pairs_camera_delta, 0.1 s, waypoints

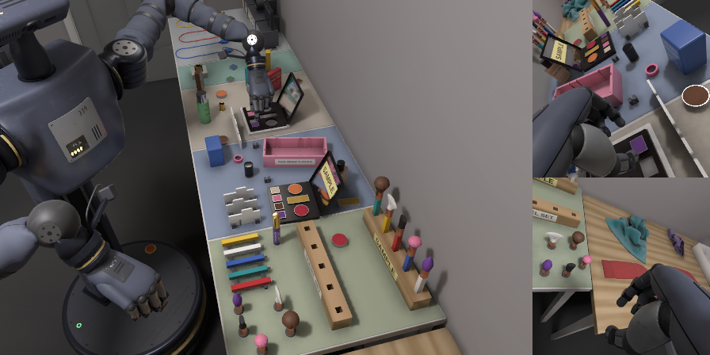R -210 222 776, 4 71 71, 93 23 -28, 16, tips 15 25 124, 15 69 126, 7 44 74, -10 40 66, -22 40 59. L -37 -210 1417, -5 73 68, -26 -67 70, 21, tips 16 -22 125, 15 -72 126, 6 -44 72, -10 -41 62, -21 -40 56. Base. Camera 1735, -4 -71 -70

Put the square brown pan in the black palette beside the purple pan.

R: position x=+0 y=+0 z=+0 grip=-1 thumb thumb_x=+0 thumb_y=+1 thumb_z=+0 index index_x=+0 index_y=-1 index_z=+0 middle middle_x=+0 middle_y=+0 middle_z=+0 ring ring_x=+0 ring_y=+0 ring_z=+0 little little_x=+0 little_y=+0 little_z=+0 | L: position x=-2 y=-39 z=-25 rotation rx=-1.0 ry=-9.9 rz=-8.2 thumb thumb_x=+0 thumb_y=+0 thumb_z=+0 index index_x=+0 index_y=+0 index_z=+0 middle middle_x=+0 middle_y=+1 middle_z=+2 ring ring_x=+0 ring_y=+0 ring_z=+1 little little_x=+0 little_y=+0 little_z=+1 | base forward=+0 left=+0 turn_left=+0.0
